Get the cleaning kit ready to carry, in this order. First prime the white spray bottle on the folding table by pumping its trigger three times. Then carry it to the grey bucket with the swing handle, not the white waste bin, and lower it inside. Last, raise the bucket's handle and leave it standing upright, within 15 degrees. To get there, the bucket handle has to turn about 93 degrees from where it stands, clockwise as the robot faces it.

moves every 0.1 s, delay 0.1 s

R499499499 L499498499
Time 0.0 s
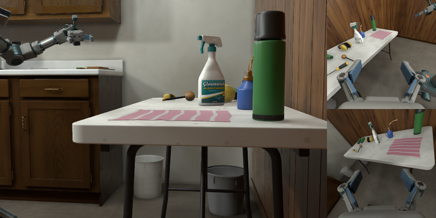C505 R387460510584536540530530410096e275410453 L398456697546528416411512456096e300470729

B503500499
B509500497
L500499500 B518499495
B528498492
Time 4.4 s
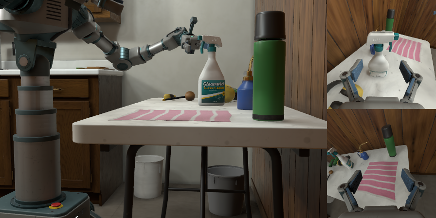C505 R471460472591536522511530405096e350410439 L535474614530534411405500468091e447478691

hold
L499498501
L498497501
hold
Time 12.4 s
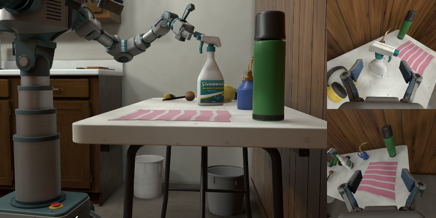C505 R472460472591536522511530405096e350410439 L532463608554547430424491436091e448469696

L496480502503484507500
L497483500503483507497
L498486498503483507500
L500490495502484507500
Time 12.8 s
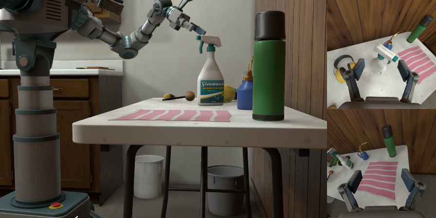C505 R472460472591536522511530405096e350410439 L531457609563555445441488420084e454464694

L502495493503484507500
L502498491503484507495
L503499490503483507500
L503499491503483507497
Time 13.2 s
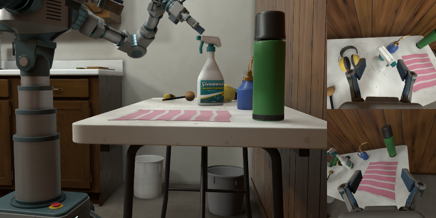C505 R472460472591536522511530405096e350410439 L532454606568564464464486408079e464464684

L503499491503484507500
L503499490503484507497e523490470
L503499490503484507500e521480475
L502499491503484507497e518474479
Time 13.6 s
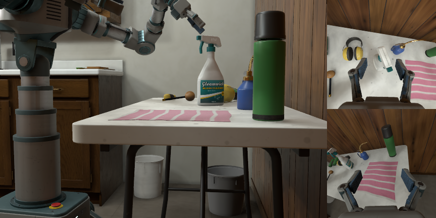C505 R472460471591536522511530405096e350410440 L534455600566574487494489401073e475461671

L502499492503483507500e517472479
L503500492503484508500e515474478
L503500491503484508500e514477474
L502498492503486506496e511481477
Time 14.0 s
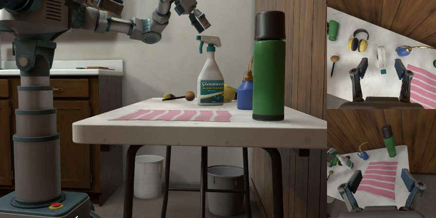C505 R472460471591536522511530405096e350410440 L536455596558581508520495402070e482449661

L501498495502490504500e507487483
L500498498501493503500e504492489
L499499500
hold
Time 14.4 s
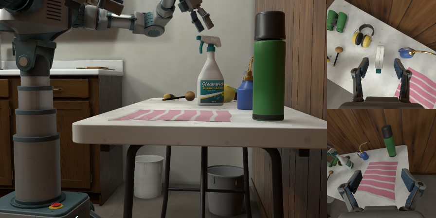C505 R472460471591536522511530405096e350410440 L536455594551584518534500406066e486442654

hold
hold
hold
hold
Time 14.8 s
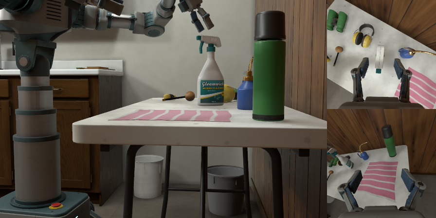C505 R471460471591536522511530405096e350410440 L536455594551584518534500406066e486442653

L499499502
hold
hold
hold
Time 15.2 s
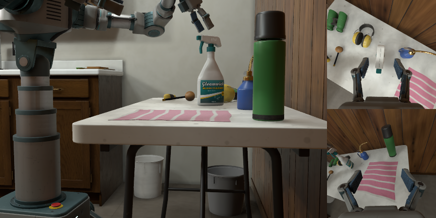C505 R471460471591536522511530405096e350410440 L536455594551584518534500406066e486442654

L504507504500501500496e499498504
L509515506500502500491e497497510
L511519508500503499500e496497513
L510520508500503499497e496498512
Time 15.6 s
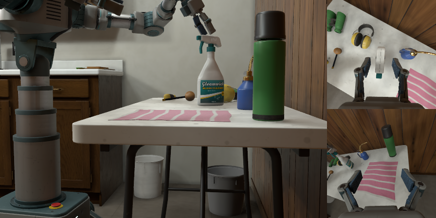C505 R471460471591536522511530405096e350410440 L539459595551584518533500405056e485442656

L509518507500503500500e497502508
L507513506
L503507504499501500500
L500501502499501500500
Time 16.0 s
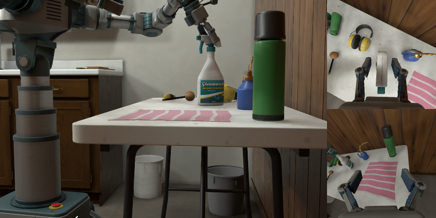C505 R471460471591536522511530405096e350410440 L543467597552584516529500404053e484442660

hold
L499498501500500500460
L499498501500500500460
L499499501500500500460
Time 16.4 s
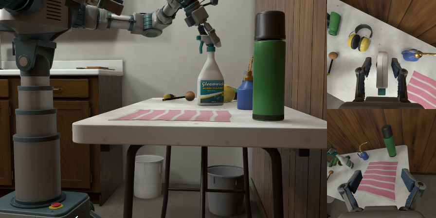C505 R471460471591536522511530405096e350410440 L543467598552584515528500404048e484442661

L499499501500500500460
hold
hold
hold
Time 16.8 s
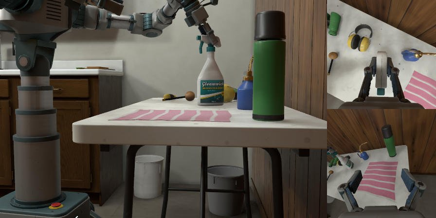C505 R471460471591536522511530405096e350410440 L543467597552584515528500404023e484442661

hold
hold
hold
L499485501
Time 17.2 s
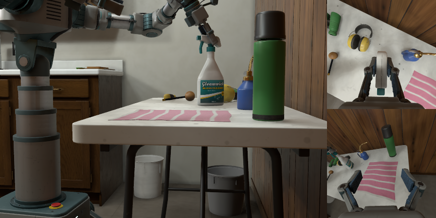C505 R472460471591536522511530405096e350410440 L543467597552584515528500404023e484442661

L499470501
L499457501e502477496
L495453501499501498500e500467499
L489454504500503498500e495462508
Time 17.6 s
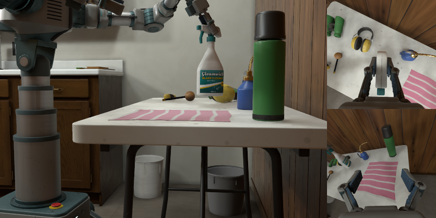C505 R472460472591536522511530405096e350410440 L543455598551585515528500404023e484437659

L481458507500507498500e490461517
L470470512500511499500e485478527
L461481516499515499500e482493534
L456490517500517499500
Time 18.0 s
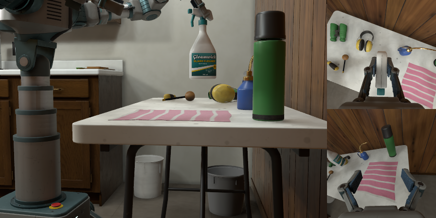C505 R472460471591536522511530405096e350410440 L534441601554584508515500401023e480422666

L456493517500517500500
L456495517501517500500
L458495516500516500500
L466495513500513500500
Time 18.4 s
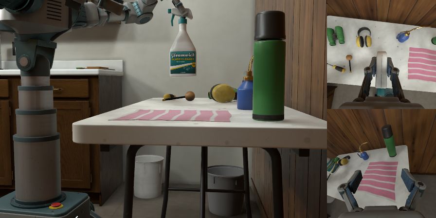C505 R472460472591536522511530405096e350410440 L515439608554584494489500401023e471424683

L476495509500509499500
L487496504500505499500
hold
hold
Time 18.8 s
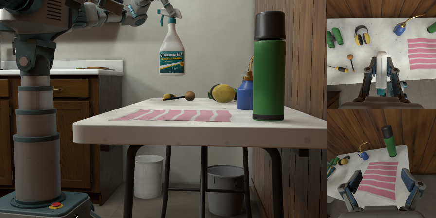C505 R472460472591536522511530405096e350410440 L506439612553584487477499403023e464425691

hold
L498497501
hold
B500501500
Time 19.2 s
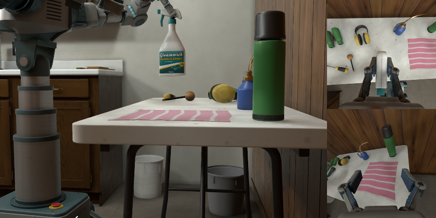C505 R472460472591536522511530405096e350410439 L507439612553584487478499403023e464425691

B500506500
B500513500
B499519500
B499525501
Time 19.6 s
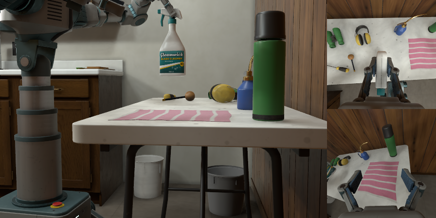C505 R472460474591536522511530405096e351410442 L507438614553584488478500403023e464425693

B499532501
B499538501
L499497503 B498543501
B498547502
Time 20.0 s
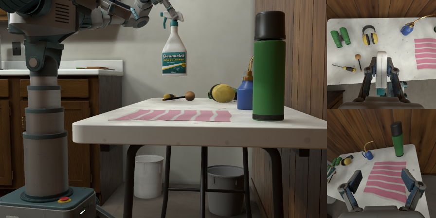C505 R475460490591536522511530405096e354409455 L510439630553584488478500402023e466426708

B498551502
B498556501
B497561502
B497563502
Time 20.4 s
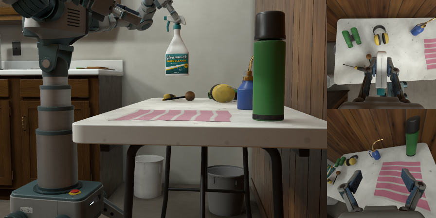C505 R480460514591536523512530405096e359409478 L514439654553584488478500402023e470425730

B497566502
B497568502
B497570502
B498571502
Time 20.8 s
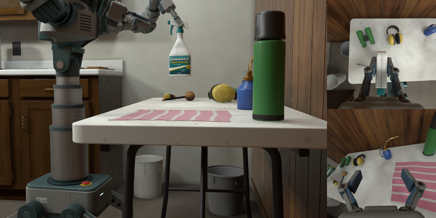C505 R486460544590536523512530405096e365409506 L519439684553584488479500402023e474425759

B498571502
B497572502
B497570502
B497569502
